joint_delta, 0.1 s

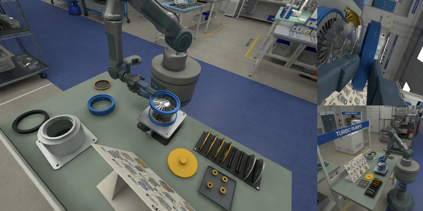R joints 12 49 130 65 85 -89, 349 163 188, -22 97 -9, -2 9 100, 18. Torso joints 241. Base. Camera 740 572 647, -53 -49 -69, -74 66 10

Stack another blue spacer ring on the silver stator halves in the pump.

R503540482498525483482 B500500500
